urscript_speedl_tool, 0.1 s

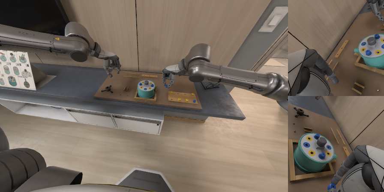R 138 365 456, -1 100 1, -61 -1 79, 3, tips 16 36 134, 18 62 136, 7 49 68, -11 47 60. L -173 309 493, 0 100 0, -64 -1 -77, 19, tips 14 -26 134, 16 -75 135, 7 -47 80, -11 -43 72. Base. Head 9 45. Camera 479, 0 71 70, 100 0 0

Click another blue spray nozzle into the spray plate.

speedl(in_tool([0.171, 0.138, -0.071, -0.01, 0.03, -0.56]), a=5) # right
rq_move(255) # right
set_thumb([0.000, 0.000, 0.000]) # right
set_index([0.000, 0.000, 0.000]) # right
set_middle([0.000, 0.000, 0.000]) # right
set_ring([0.000, 0.000, 0.000]) # right
speedl(in_tool([0.000, 0.000, 0.000, 0.00, 0.00, 0.00]), a=5) # left
rq_move(209) # left
set_thumb([0.000, 0.000, 0.000]) # left
set_index([0.000, 0.000, 0.000]) # left
set_middle([0.000, 0.000, 0.000]) # left
set_ring([0.000, 0.000, 0.000]) # left
set_base([0.000, 0.000, 0.00])
set_head([0.00, 0.00])
